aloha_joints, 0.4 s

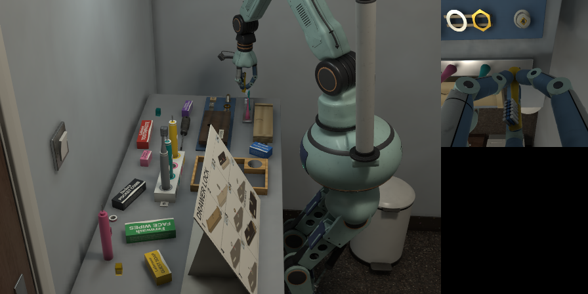R joints 48 29 111 9 35 66, 291 -348 90, 0 0 -100, -52 -85 0, 6, tips 0 -10 146, 10 5 147, -10 5 147. Torso joints 288. Base. Camera 226 1716 1099, 6 -84 -53, -100 -8 0
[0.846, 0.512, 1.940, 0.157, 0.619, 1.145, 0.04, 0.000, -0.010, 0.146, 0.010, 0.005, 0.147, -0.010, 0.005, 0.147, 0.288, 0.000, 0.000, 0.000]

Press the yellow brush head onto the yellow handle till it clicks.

[0.618, 0.387, 1.957, 0.109, 0.709, 0.869, 0.00, 0.000, 0.001, 0.140, -0.007, -0.003, 0.137, 0.007, -0.005, 0.135, 0.288, 0.000, 0.000, 0.000]
